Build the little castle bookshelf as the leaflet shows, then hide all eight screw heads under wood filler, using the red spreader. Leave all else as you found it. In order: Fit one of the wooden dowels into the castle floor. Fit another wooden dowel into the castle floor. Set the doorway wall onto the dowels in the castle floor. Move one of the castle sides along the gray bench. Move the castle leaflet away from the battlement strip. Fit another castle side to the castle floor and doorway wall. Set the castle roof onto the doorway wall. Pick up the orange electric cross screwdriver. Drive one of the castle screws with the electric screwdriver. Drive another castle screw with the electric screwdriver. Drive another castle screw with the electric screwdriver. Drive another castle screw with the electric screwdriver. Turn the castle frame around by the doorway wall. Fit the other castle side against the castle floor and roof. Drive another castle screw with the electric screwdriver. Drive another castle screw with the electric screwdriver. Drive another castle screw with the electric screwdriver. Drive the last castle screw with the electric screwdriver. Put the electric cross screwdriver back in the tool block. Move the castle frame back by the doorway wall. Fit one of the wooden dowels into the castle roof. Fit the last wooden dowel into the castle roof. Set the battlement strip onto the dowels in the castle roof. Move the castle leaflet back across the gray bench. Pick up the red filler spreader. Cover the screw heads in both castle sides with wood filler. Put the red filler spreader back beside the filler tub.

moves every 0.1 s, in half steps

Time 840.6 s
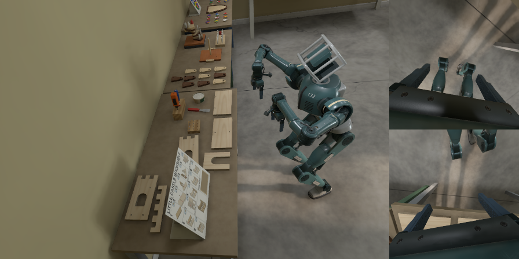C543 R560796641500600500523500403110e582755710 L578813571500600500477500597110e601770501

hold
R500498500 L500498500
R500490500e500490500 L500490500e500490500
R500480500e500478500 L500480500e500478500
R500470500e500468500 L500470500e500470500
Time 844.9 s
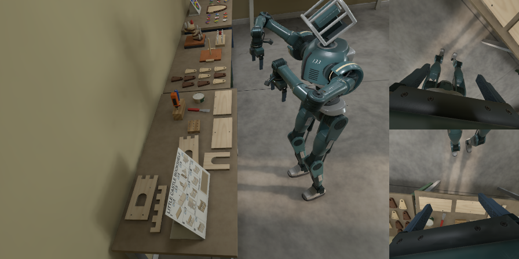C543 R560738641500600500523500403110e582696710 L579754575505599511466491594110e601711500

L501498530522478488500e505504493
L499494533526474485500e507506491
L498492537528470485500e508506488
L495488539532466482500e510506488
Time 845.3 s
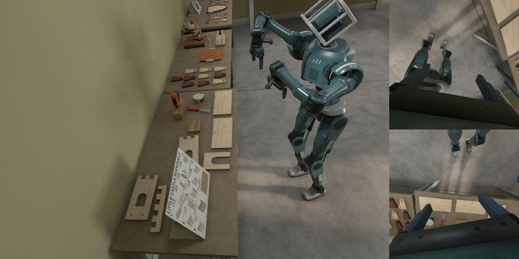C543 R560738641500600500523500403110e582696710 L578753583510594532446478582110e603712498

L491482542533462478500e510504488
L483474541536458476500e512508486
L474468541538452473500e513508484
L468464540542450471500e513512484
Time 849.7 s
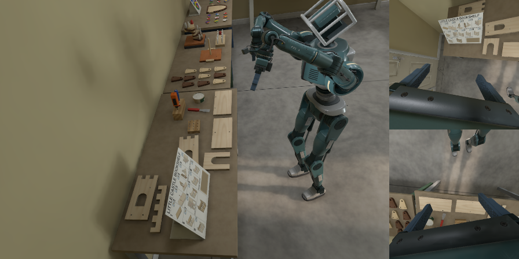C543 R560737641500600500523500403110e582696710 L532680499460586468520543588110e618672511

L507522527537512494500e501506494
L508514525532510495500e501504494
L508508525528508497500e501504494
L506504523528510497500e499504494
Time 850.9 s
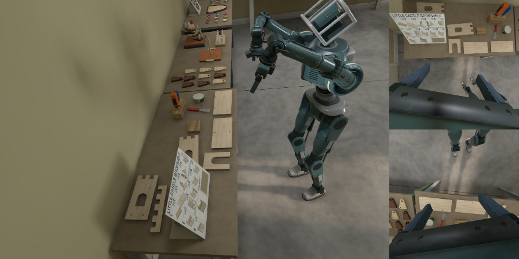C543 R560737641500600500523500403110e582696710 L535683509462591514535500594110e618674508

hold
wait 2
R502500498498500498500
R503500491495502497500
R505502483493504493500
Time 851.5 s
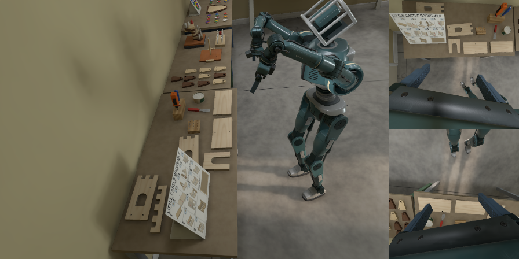C543 R560738640502600499523498403110e582696710 L535683509462591514535500594110e618675508

R510502474488508490500
R514502465485510486500
R517498457481512483500e495498493
R520496450478516479500e495498493
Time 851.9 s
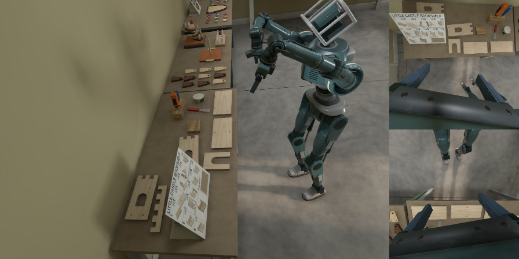C543 R563738633511599488515486402110e580696709 L535683509462591514535500594110e618675508

R521492442476520476500e492500491
R523488433473522470500e488506490
R522480427470526465500e486510490
R521472421469532461500e486510488
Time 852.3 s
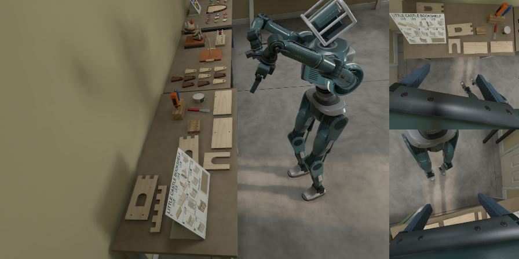C543 R568735619527590466494466406110e578697707 L535683509462591514535500594110e618675508

R516462416468536455500e486508488
R510452413467538449500e484510487
R497442413466542445500e483512485
R485434411467548439500e483514485 L500500500
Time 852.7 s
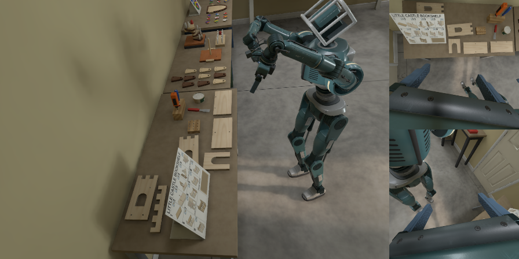C543 R570725600542565437454456423110e575699703 L535683509462591514535500594110e618675508

R469426414470550430500e481516483
R450422421471552424500e481518481
R429424427472554418500e480518479
R406428435473558413500e481522481
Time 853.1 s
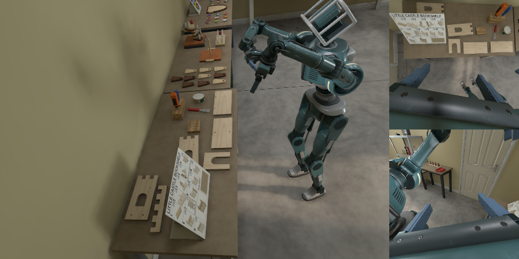C543 R560709583538526411412481457110e570702699 L535682509462591514535500594110e618675508

R381434445473560411500e483518481
R361440461473562415500e484514478
R348446477473564427500e486506478
R343444496476566445500e490496479
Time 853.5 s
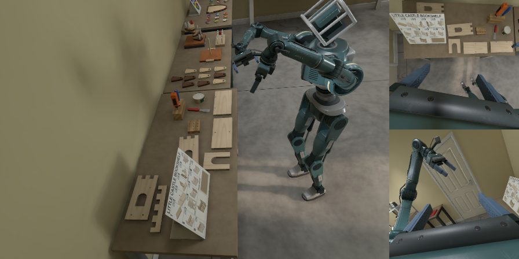C543 R531695574500494400407536498110e567705694 L535682509462591514535500594110e618675508

R347440516481568463500e497484482
R354432535485570474500
R367434551491570481500
R380438567497570482500e505466483
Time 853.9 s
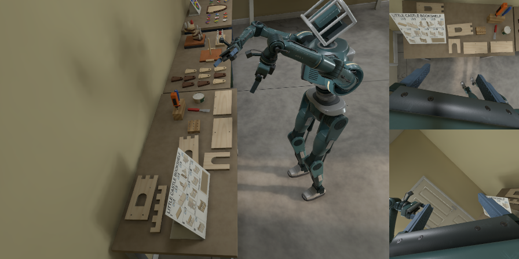C543 R500682580450489414426558535110e567699690 L535682509462591514535500594110e618675508

R394448579500568478500e507464483
R413460586504564473500e509464482
R434470588505560471500e511464480
R455482591506556466500e513464480
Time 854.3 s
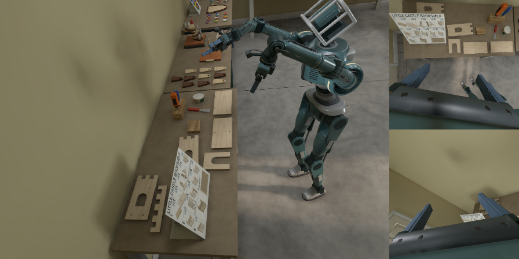C543 R481674598416503446463569563110e569692686 L535683509462591514535500594110e618675508

R474494588505552461500e515462479
R491510581500548451500
R505536566481550438500
R511562543456554434500e500482462
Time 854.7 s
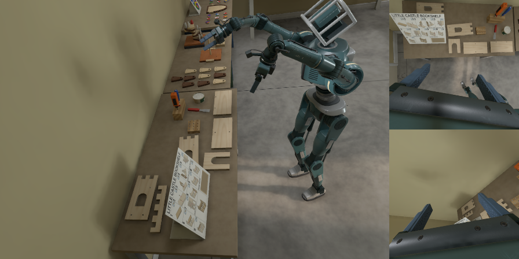C543 R478677614409536478514575564110e571685681 L535682510462591514535500594110e618675508

R509574517443554441500e495490460
R504572501441554451500e491500461
R505568495444552459500e488506464
R507564491447552462500e488508466
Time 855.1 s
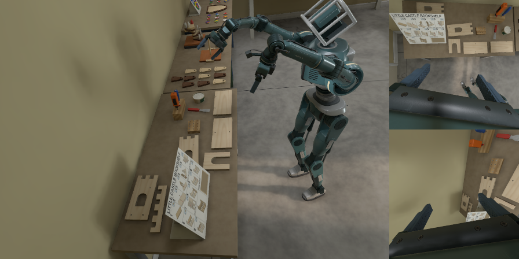C543 R479692616423563489561578515110e569685673 L535683509462591514535500594110e618675508

R510558490452554466500e490506467
R512554490456554469500e488508467
R514550487460552470500e491508469
R516548487463552472500e493508469
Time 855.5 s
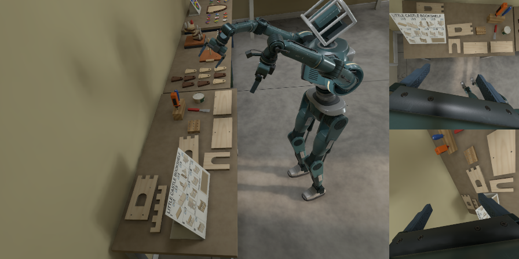C543 R482704613437577493574557464110e567686666 L535682509462591514535500594110e618675508

R516544489467552473500e493510471
R518540489471550474500e493510473
R518534489474546476500e496508476
R518532489478544479500e496508478
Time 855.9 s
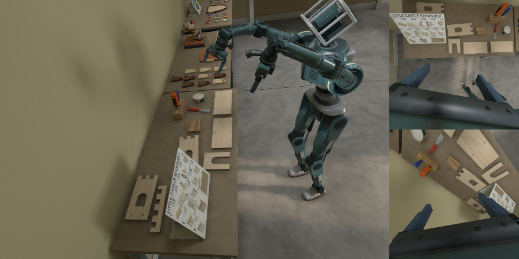C543 R485713611451587495562531428110e566688660 L535682509462591514535500594110e618675508

R518530489481542481500e496508478
R518526487483540483500e497508480
R516522489485536484500e497508482
R514520489487532486500e497506484
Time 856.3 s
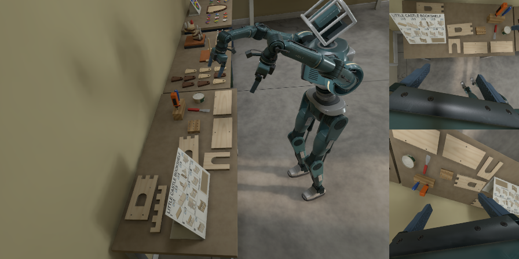C543 R489718608462592496541513410110e565690656 L535682509462591514535500594110e618675508

R515518491489528486500e500508486
R513514492490526488500e500504488
R511512494492522491500
R510508496495518493500
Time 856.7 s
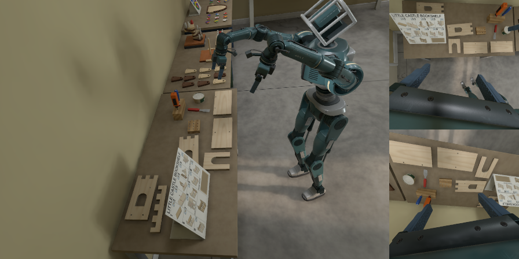C543 R492722607470595496523503403110e565691654 L535682509462591514535500594110e618674508

R508508497497514494500
R503506495497510496500
R502504498
R502500500500502498500
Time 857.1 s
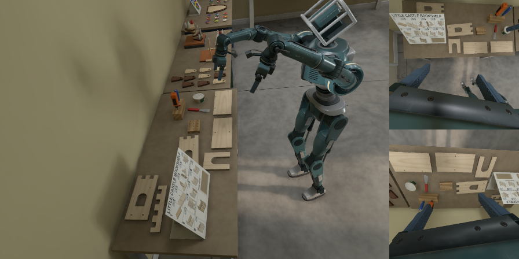C543 R493723606472596496516500401110e565691652 L535683509462591514535500594110e618674508

hold
hold
hold
R500500500500500500460 L500500500500502500460
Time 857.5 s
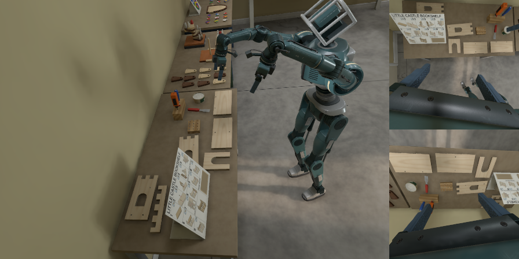C543 R493723606473596496515500401110e565691652 L535682509462591514535500594110e618674508

R500500500500500500460 L500500500500502500460
R500500500500500500460 L500500500500500500460
R500500500500498500460 L500500500500500500460
R500500500500500500460 L500500500500500500460
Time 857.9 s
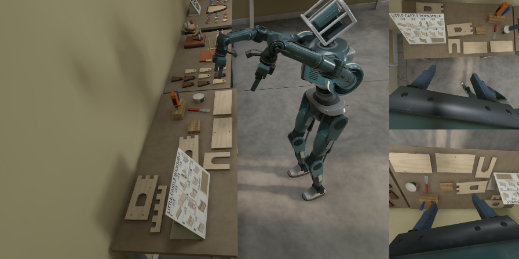C543 R493723606473596496516500401078e565691652 L535682509462591515536500593079e618675508

R500500500500500500460 L500500500500500500460
R500500500500500500460 L500500500500500500460
R500500500500500500460 L500500500500500500460
R500500500500500500460 L500500500500500500460
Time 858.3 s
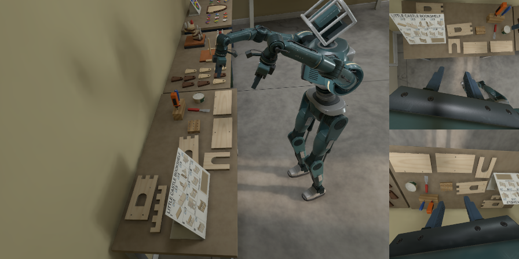C543 R493723606473596496516500401042e565691652 L535682509462591515536500593043e618675508

R500500500500500500460 L500500500500500500460
R500500500500500500467 L500500500500500500466
hold
hold
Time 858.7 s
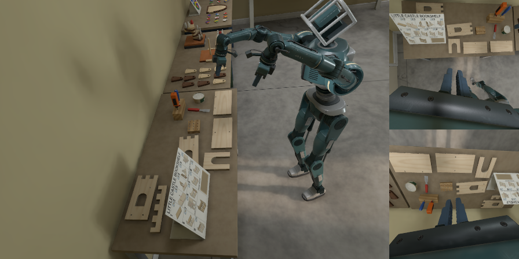C543 R493723606473596496516500401006e565691652 L535682509462591515536500593007e618675508

hold
hold
hold
R500500500500500500524
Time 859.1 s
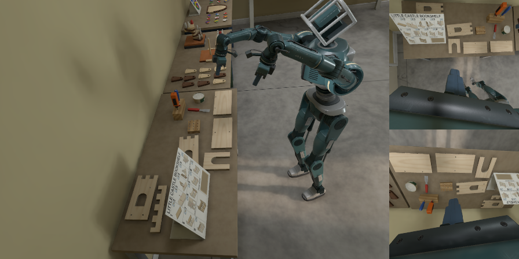C543 R493723606473596496516500401000e565691652 L535682509462591515536500593000e618675508

hold
hold
hold
hold
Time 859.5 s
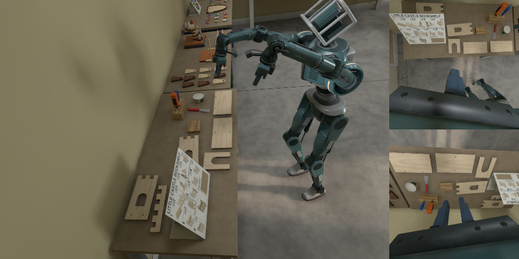C543 R493723606473596496516500401024e565691652 L535682509462591515536500593000e618675508

hold
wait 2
B502500501
B511501507
B525502515
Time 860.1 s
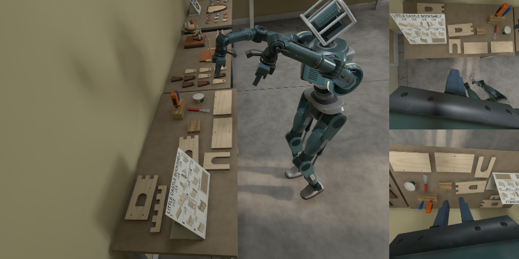C543 R491722603473596495517500401024e563691651 L535682508461591514535501594000e617675507

B540503523
B551504529
B558505533
B560505535
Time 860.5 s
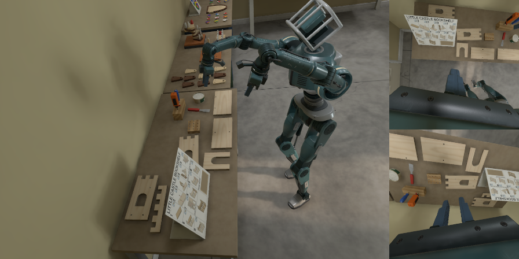C543 R470723581473596493526500403024e540691637 L522682489461591510526500597000e606675498

R500500498 B558505534
B552504531
B543504526
B530502518
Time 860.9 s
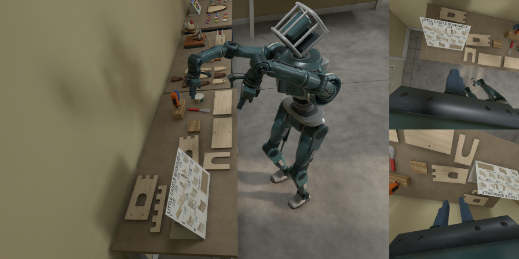C543 R453723557475596491534500406024e517692618 L512683470460591507518500598000e595675486

B515501509
hold
hold
hold
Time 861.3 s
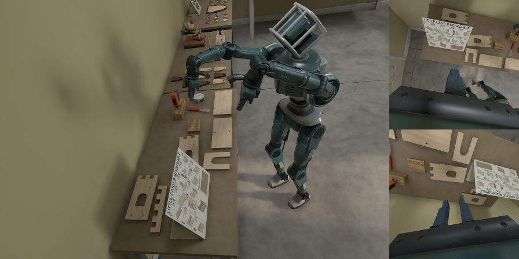C543 R452723556474596491535500406024e513692614 L512682469460591507517500599000e593675484

hold
hold
hold
hold
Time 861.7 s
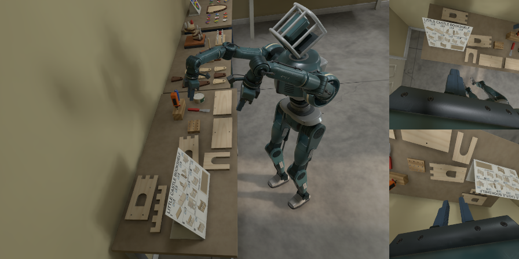C543 R452723555474596491535500406024e513692615 L512682469460591507517500599000e593675484

R499514508
R497534519502500498500
R494560536501502496500
R494578546501502494500
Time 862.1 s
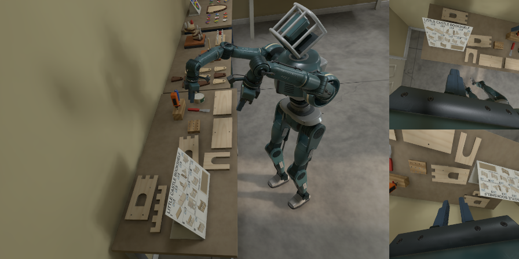C543 R451732561476597492534500406024e510694621 L512682469460591507517500599000e593675484

R495592552501502492500
R493594554503502491500e481532558
R493596556503502491500e485532553
R495594554503500493500e486536549
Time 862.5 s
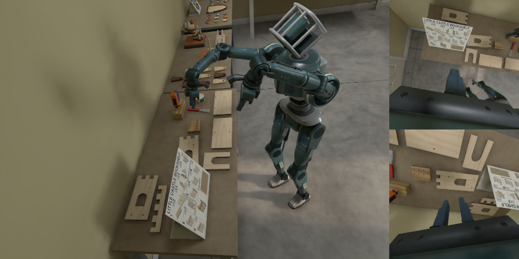C543 R449752572482598493533500406024e505701634 L512683469460591507517500599000e593674484

R495594554501500494500e487538545
R493596556501502492500
R493594554503502491500
R493594554503502493500
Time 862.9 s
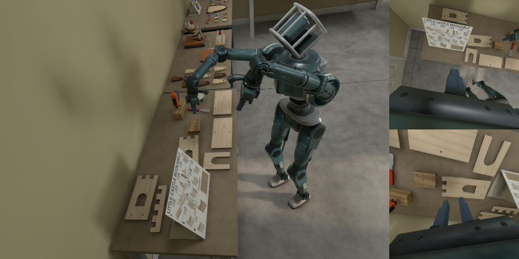C543 R448773584487599495532500405024e503710643 L512682469460591507517500599000e593675484

R493592552501502494500
R493594554501502494500e496540523
R493594554503502493500
R493594554503502493500
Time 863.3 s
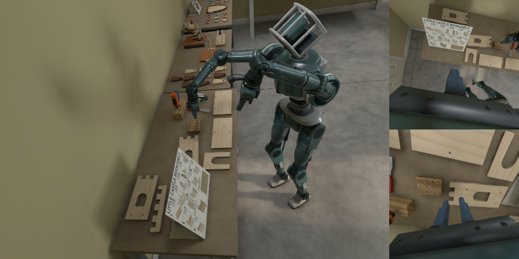C543 R446793595492600497530500405024e502719648 L512682469460591507517500599000e593674484

R493596554503502491500
R493592554501502492500
R493592554501502494500
R492586550501502496500e501542496
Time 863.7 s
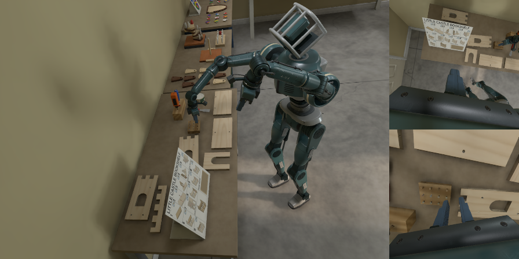C543 R445813607497600498529499404024e502731650 L512682469460591507517500599000e593675484

R496566537501500496500
R496542523502500498500
R498520511
R499506504
